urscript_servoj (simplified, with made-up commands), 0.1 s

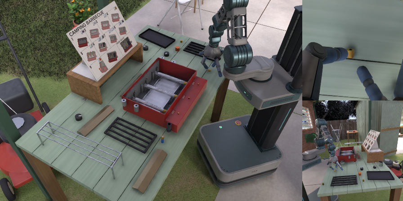R joints 0 94 23 134 0 22 -100, 206 -275 51, 0 0 -100, 99 10 0, 30, tips 0 -24 157, 124 0 139, 0 24 157, -124 0 138. Torso joints 586. Base. Camera 952 957 1167, -19 -67 -72, -96 28 -1
servoj([-0.0087, 1.6460, 0.4100, 2.3466, 0.0056, 0.3889, -1.7402])
rq_move(208)
set_thumb([0.000, -0.024, 0.157])
set_index([0.124, 0.000, 0.139])
set_middle([0.000, 0.024, 0.157])
set_ring([-0.124, 0.000, 0.138])
set_torso([0.586])
set_base([0.000, 0.000, 0.0000])

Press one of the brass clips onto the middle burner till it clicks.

servoj([-0.0109, 1.6473, 0.3986, 2.3481, 0.0064, 0.3974, -1.9839])
rq_move(207)
set_thumb([0.000, -0.025, 0.157])
set_index([0.123, 0.000, 0.138])
set_ring([-0.123, 0.000, 0.139])
set_base([0.000, 0.000, -0.0004])
